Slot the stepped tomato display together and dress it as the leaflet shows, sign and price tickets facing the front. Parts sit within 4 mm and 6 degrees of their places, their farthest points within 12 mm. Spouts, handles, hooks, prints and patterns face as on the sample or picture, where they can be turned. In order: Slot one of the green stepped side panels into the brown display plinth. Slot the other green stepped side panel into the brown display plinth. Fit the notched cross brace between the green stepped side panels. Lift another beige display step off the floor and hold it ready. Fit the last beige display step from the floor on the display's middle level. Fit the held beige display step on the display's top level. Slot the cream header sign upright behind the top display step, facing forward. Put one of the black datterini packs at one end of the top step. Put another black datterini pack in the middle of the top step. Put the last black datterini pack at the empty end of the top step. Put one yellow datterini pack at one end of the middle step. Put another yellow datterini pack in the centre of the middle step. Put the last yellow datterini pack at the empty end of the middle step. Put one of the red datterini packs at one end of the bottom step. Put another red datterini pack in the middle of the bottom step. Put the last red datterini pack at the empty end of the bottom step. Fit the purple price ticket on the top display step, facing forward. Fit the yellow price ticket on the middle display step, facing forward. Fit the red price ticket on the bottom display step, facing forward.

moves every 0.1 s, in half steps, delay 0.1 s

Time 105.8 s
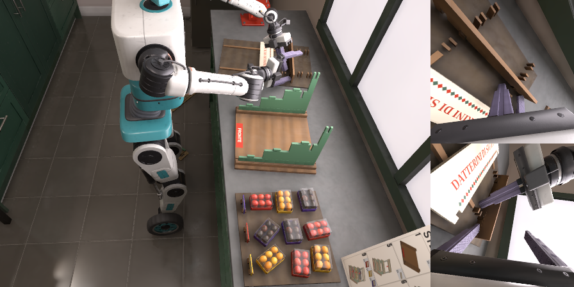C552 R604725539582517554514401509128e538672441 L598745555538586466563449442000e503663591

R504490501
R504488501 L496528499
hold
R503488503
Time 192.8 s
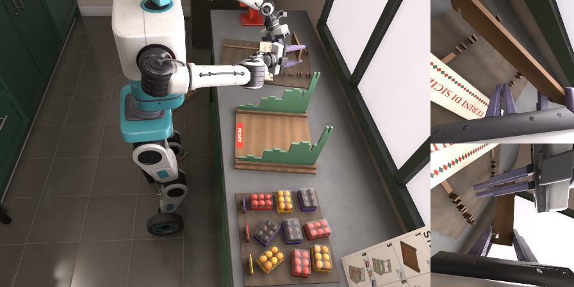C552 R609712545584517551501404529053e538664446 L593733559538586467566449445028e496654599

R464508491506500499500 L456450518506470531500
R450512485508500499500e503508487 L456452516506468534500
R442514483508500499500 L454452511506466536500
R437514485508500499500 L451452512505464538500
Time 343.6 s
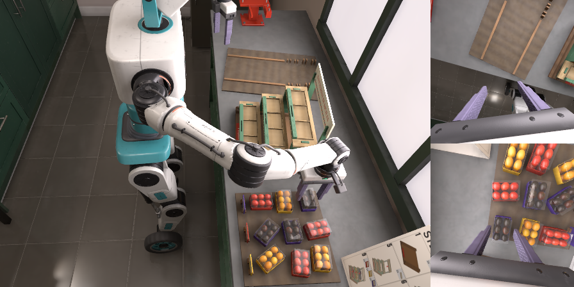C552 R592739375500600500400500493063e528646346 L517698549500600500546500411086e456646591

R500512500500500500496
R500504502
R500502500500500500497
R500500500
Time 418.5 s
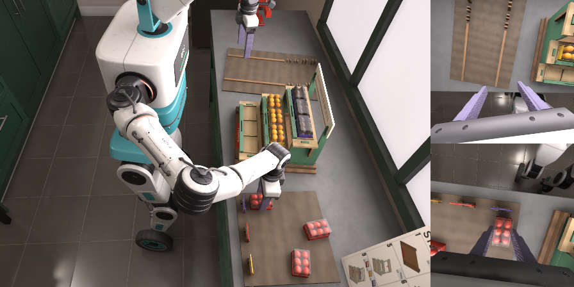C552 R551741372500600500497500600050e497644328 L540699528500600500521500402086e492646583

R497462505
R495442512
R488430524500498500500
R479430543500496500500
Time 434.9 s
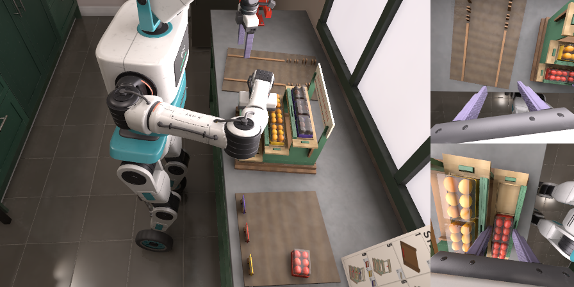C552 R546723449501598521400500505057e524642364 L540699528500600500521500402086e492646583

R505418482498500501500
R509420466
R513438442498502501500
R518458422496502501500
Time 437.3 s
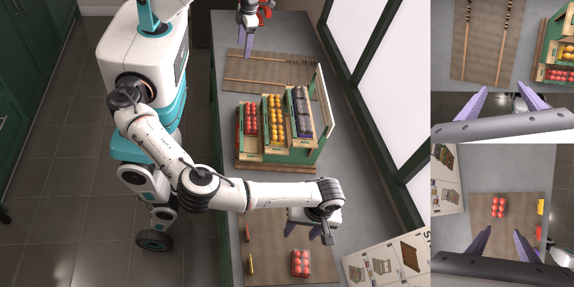C552 R574724330500600502401499512063e501647331 L540698528500600500521500402086e492646583

R513514451496500499500
R509508473
R505502488
hold
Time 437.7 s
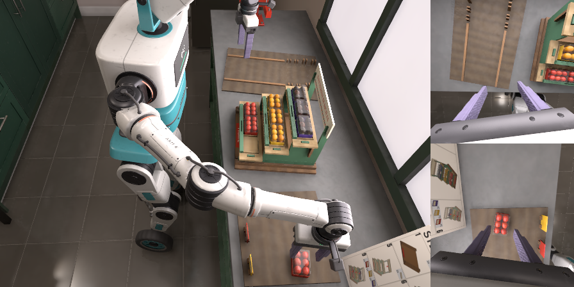C552 R577727320500600501401500512063e504649334 L540699528500600500521500402086e492646583

hold
hold
hold
R500510500
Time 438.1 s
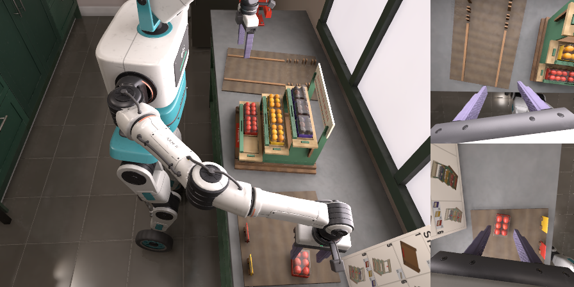C552 R577727320500600500401500512063e504649334 L540699528500600500521500402086e492646583

R500522500
R500536500500502500500
R502546499
R500548500
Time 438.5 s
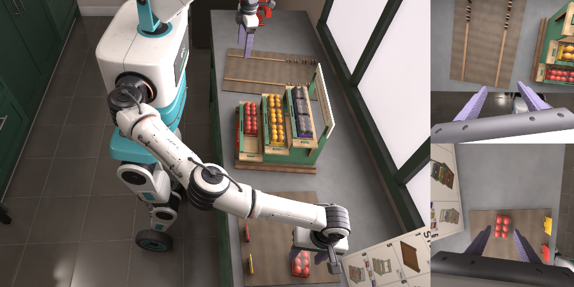C552 R577734320500600500401500513063e505652335 L540698528500600500521500402086e492646583

R501540502500500500497
R502524501500500500496
R500512500
R499504498
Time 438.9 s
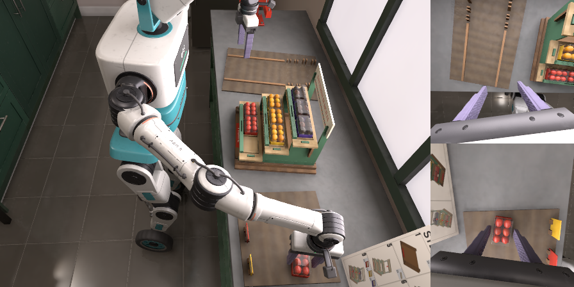C552 R577740321500600501401500513059e506655336 L540699528500600500521500402086e492646583

R499502498499500498497
R500500500
R500498500500500500497
hold
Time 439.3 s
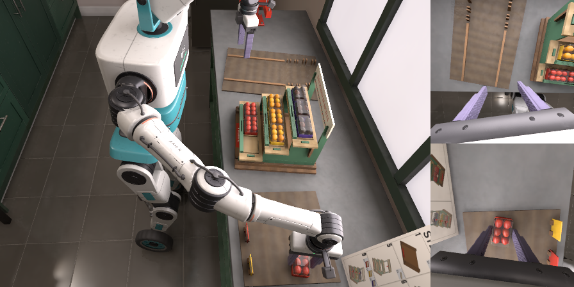C552 R577741320500600500401500513053e505655336 L540698527500600500521500402086e492646583

R501500502500500500497
hold
R500500500500500500497
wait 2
R500500500500500500496
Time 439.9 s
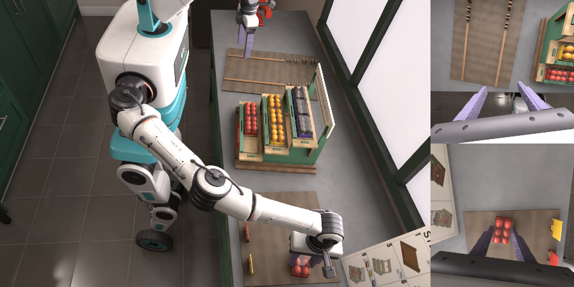C552 R577741321500600500401500513050e505655336 L540699528500600500521500402086e492646583

R500500500500500500508
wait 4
R500494500
R500484500
R499464502
R492448508
R477442521
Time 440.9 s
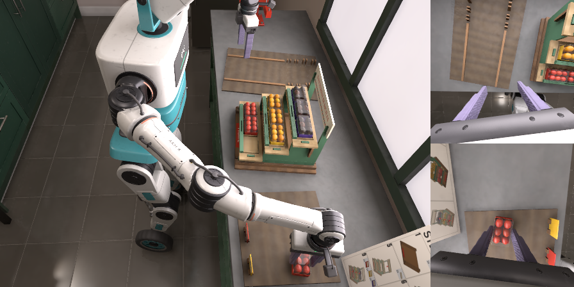C552 R577735321500600500401500513050e503651333 L540699527500600500521500402086e492646583

R462444534
R446456551501498502500
R435470566e444472464
R430480576
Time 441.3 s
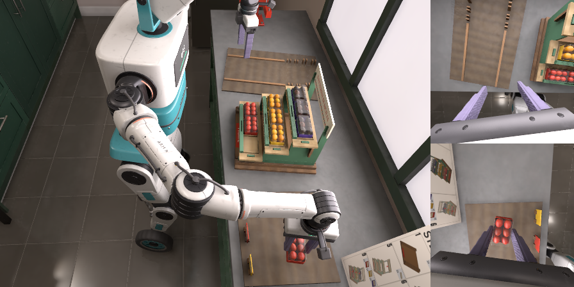C552 R567724330501600499401501512050e491645324 L540699527500600500521500402086e492646583

R432484582502498501500
R435486585
R438488588
R443490593501498502500
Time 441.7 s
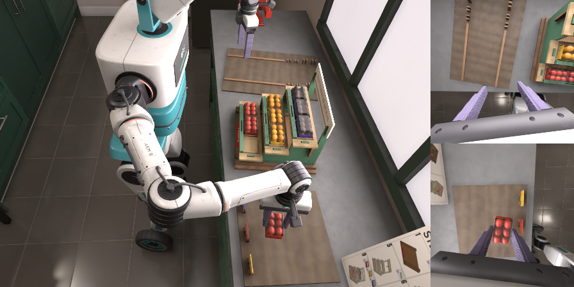C552 R552721348501600500401501511050e482643320 L540698527500600500521500402086e492646583

R450490595
R455494598502498501500e520490511
R460496601502496501500
R469496604
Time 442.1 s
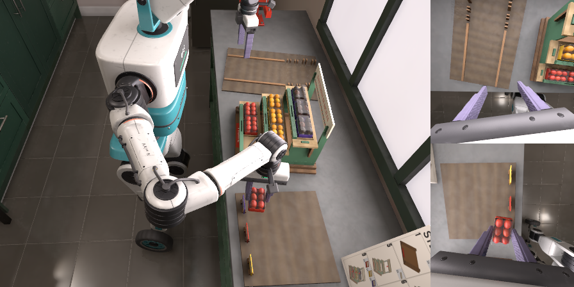C552 R541719369501600499400501509050e486641321 L540699527500600501521500402086e492646583

R478498606
R486500606502498501500
R495500607e571492553
R505500607502498499500e574488564
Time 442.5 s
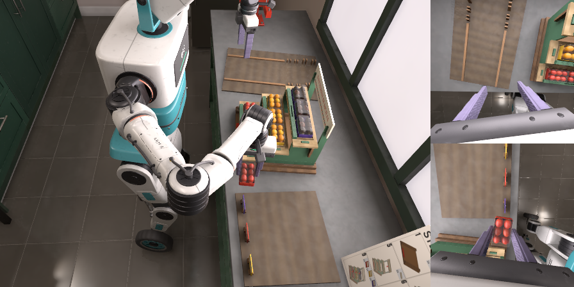C552 R537718392500600500400500508050e500640331 L540698527500600501521501402086e492646583

R513502604500498500500e576492576
R520504602500498500500e571502582
R526506599502498499500e560504579
R525508582
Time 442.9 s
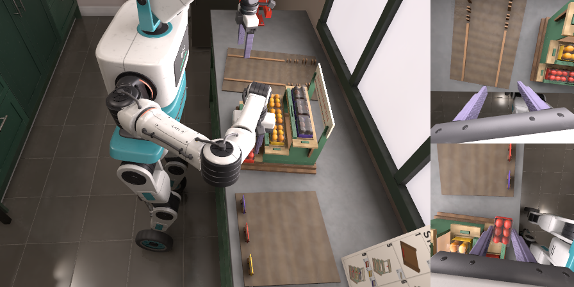C552 R540719413500600499400500507050e513639344 L540699528500600501521501402086e492646583

R522508562502498499500
R515510539
R509508518
R504504505
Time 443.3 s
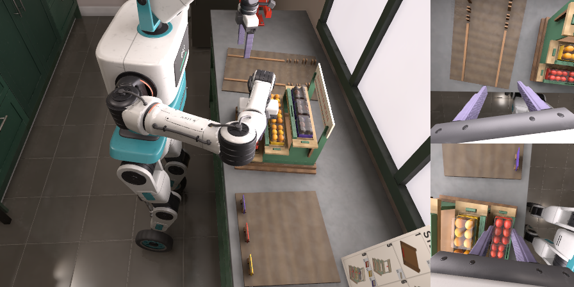C552 R545721428500600500400500505050e521641358 L540699528500600501521500402086e492646583

hold
R500500500
hold
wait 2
R500508500
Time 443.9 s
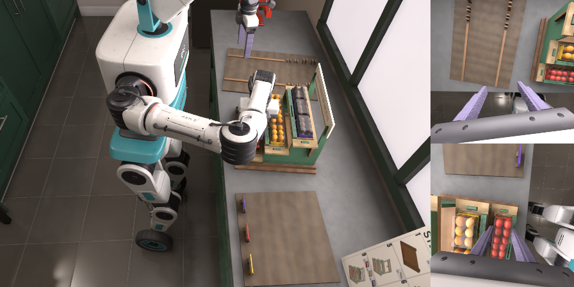C552 R545722428500600500400500505050e521641358 L540699528500600500521500402086e492646583

R500518500
R500524500
R500524500
R500518500
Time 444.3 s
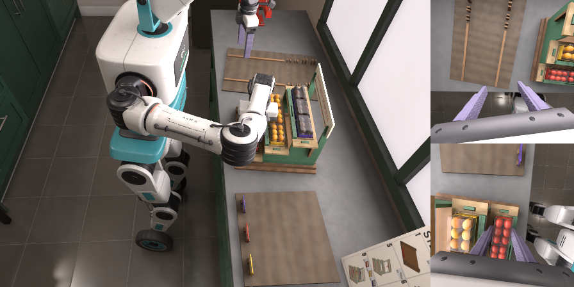C552 R545726428500600500400500505050e521643358 L540699528500600500521500402086e492646583

R500510500
hold
R500502500
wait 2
R499502498500500500510
R499502498500500500507
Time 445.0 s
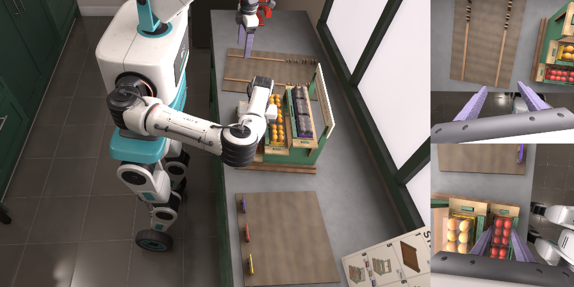C552 R545728428500600500400500505050e521644358 L540698528500600500521500402086e492646583

hold
hold
hold
hold
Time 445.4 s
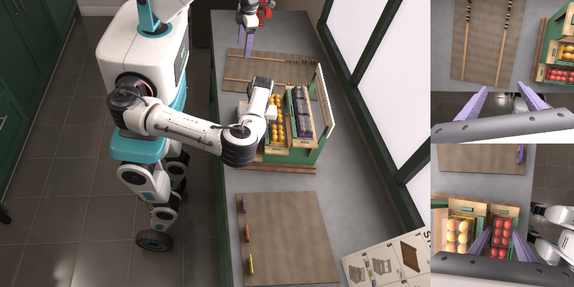C552 R545728428500600500400500505057e521644358 L540699528500600500521500402086e492646583

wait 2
R501488502
R500472500
R500452494
R498436486
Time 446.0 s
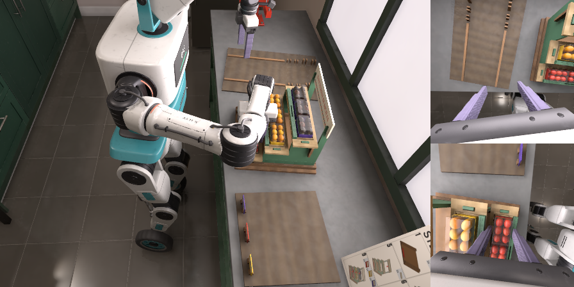C552 R545724428500600500400500505057e521641357 L540699528500600500521500402086e492646583

R496436470500498500500
R492446450500496500497
R488470429
R487496410498496501500e452496433
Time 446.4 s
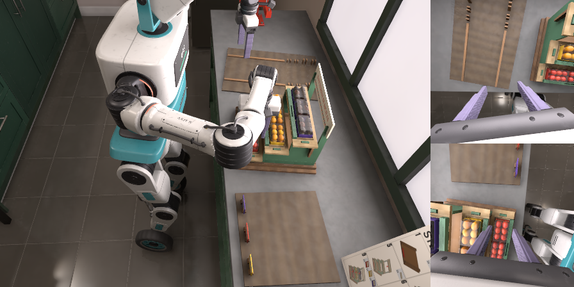C552 R544711419501600501400501504057e514636347 L540699528500600500521500402086e492646583

R486518404e445506428
R485530402501496502497e439518430
R485538402499496502500e435524433
R486540404498496501497e437520445
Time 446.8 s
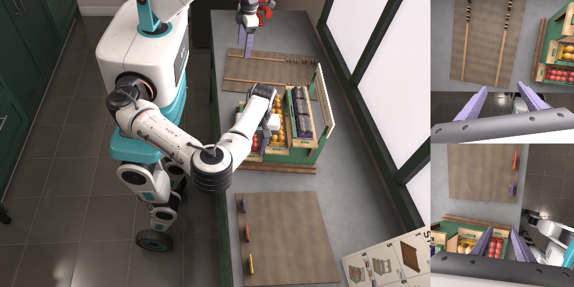C552 R540715398500600501400500501051e500639331 L540699528500600500521500402086e492646583

R486542406498496501500
R485540409498496501497
R485534419
R490526436500498500497
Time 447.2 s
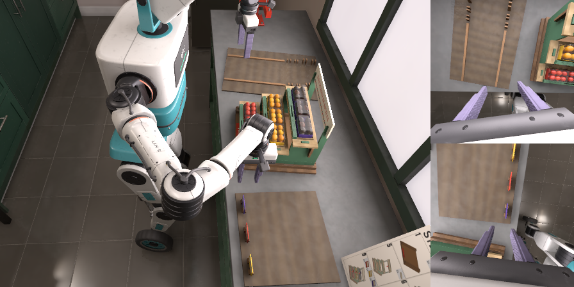C552 R537724377500600500400500498045e486644321 L540698527500600500521500402086e492647583

R494518458
R498510478498498501497
R500504492
R499500498498500501497
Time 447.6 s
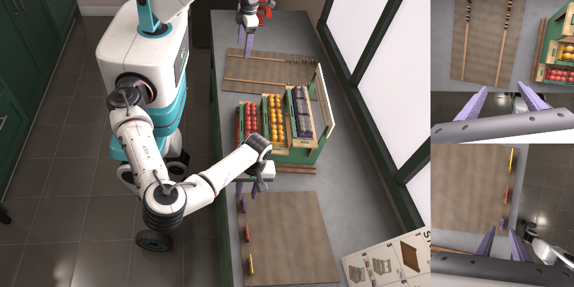C552 R536728369500600500400500496039e482645319 L540698528500600500521500402086e492647583

hold
R500500500500500500497
hold
R500500500500500500497
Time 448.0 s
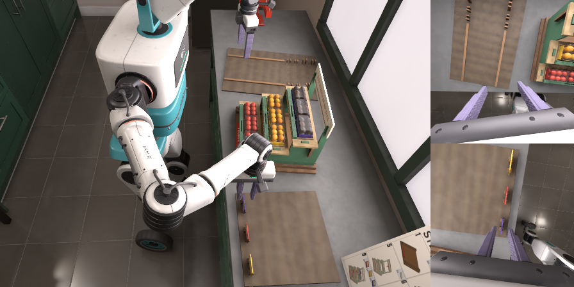C552 R536728369500600500400500496033e482645319 L540699528500600500521500402086e492647583

hold
R500500500500500500497
hold
R500500500500500500497
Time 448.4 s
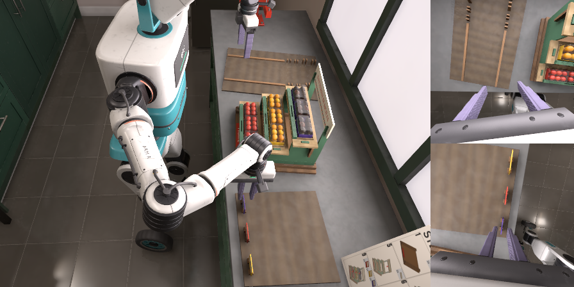C552 R536728369500600500400500496027e482645319 L540699528500600500521500402086e492647583

hold
R500500500500500500497
R500502500
R500504500
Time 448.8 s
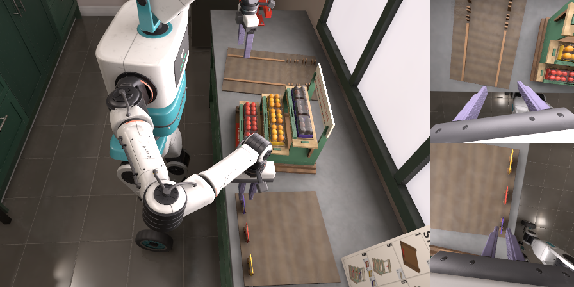C552 R536728369500600500400500496021e482645319 L540699528500600500521500402086e492647583

R500510500
R502516499
R502526499501500502500
R500532500
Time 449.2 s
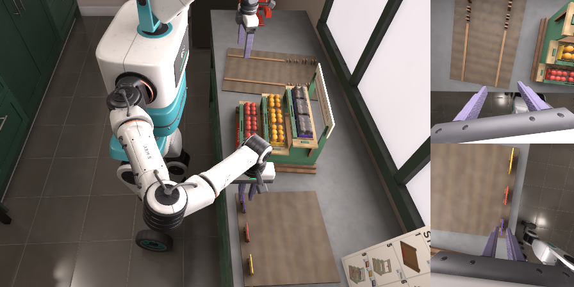C552 R536730369499600500400499496021e483647320 L540698528500600500521500402086e492647583

R500534500
R500532500
R500524500
R500514500
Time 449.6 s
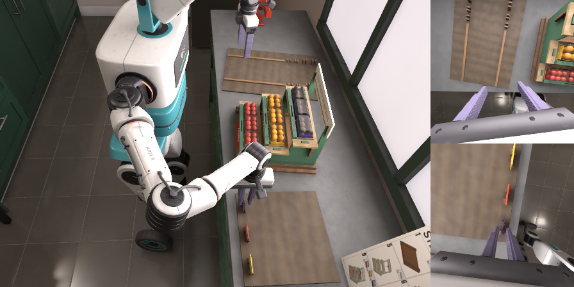C552 R536738369499600500400499496021e484649320 L540698528500600500521500402086e492647583

hold
hold
R500500500500498500497
Re504490501
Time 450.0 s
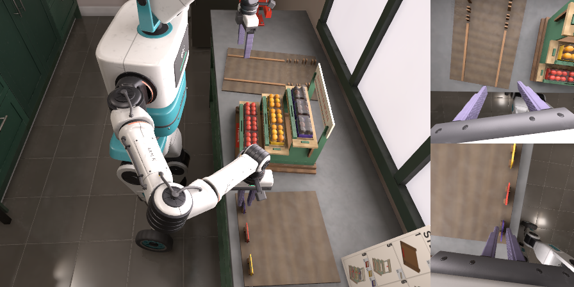C552 R536739369499600500400499496021e484649320 L540699528500600500521500402086e492647583

hold
hold
R498500501500500500497
hold
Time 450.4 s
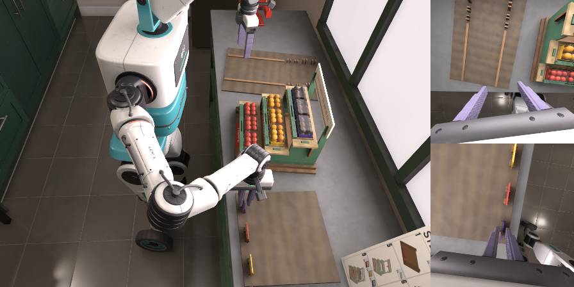C552 R536739369499600500400499495015e484648320 L540699528500600500521500402086e492646583

R500500500500500500497
hold
R500500500500500500497
hold
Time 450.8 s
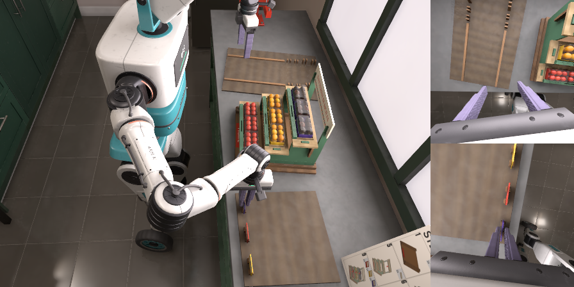C552 R536739369499600500400499495008e484648320 L540699528500600500521500402086e492646583

R500500500500500500497
hold
hold
hold
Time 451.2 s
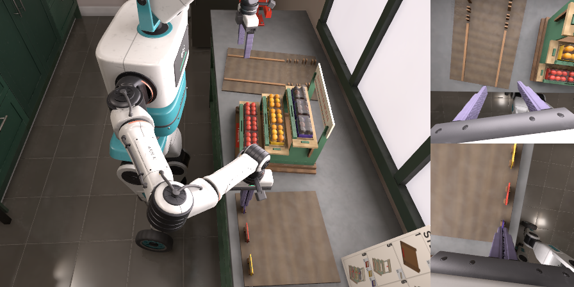C552 R536739369499600500400499495003e484648320 L540699528500600500521500402086e492646583

R500494500500500500497
R500490500
R500490500
R500492500500500500507
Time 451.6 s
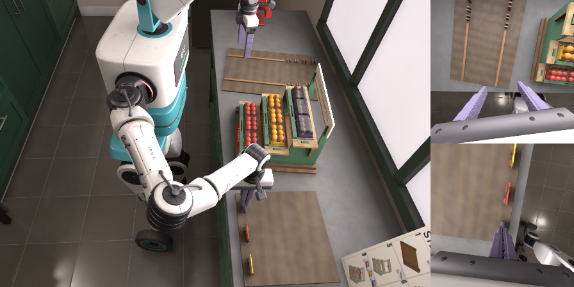C552 R536738369499600500400499495003e484648320 L540699528500600500521500402086e492646583

hold
R500498500
hold
hold
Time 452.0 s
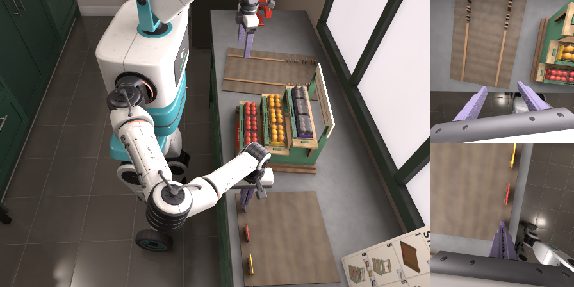C552 R536737369499600500400499495003e484647320 L540699528500600500521500402086e492646583

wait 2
R500494500
R500484500
R504468507
R511454518500502500500
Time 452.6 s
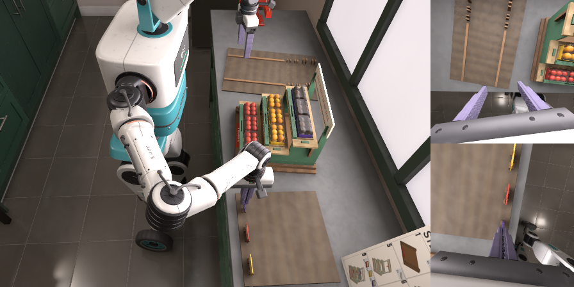C552 R536734369499600500400499495003e484646320 L540698527500600500521500402086e492646583

R520442534499502498500
R528436548499502498500
R534436563499502498500
R541440572501502496500
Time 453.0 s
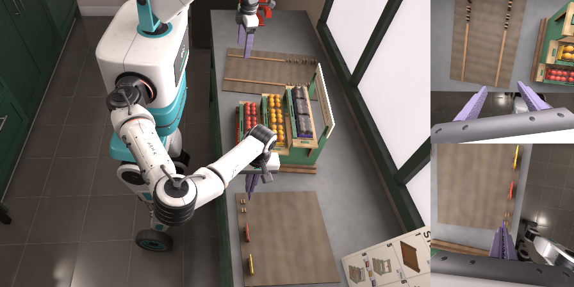C552 R541721378500600500400500497003e492641325 L540698527500600501521500402086e492646583

R544442575501502496500
R542442575501504496500e558468552
R543440577501504496500e553464554
R544442577500502494500e550466559
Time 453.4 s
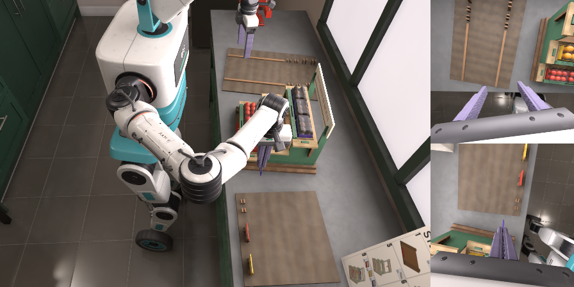C552 R550708395503600500400503499003e505634336 L540698527500600501521501402086e492646583

R545450579500502494500
R546458581501502496500
R549466584501504496500
R552474587500504494500
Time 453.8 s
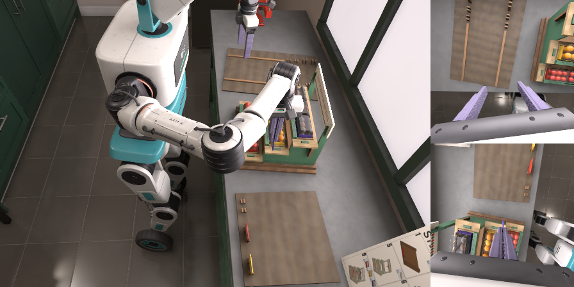C552 R561697412506600500400506501003e516629353 L540698527500600501521501402086e492646583

R550480590500502494500
R550484590500502494500
R551492585500504492500
R548500582502504491500
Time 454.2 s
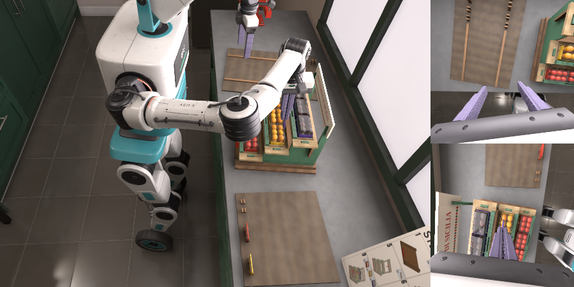C552 R572693432510600499401510504003e524628373 L540698528500600501521501402086e492646583

R539508566
R530514548501500496500
R518516526
R510512512
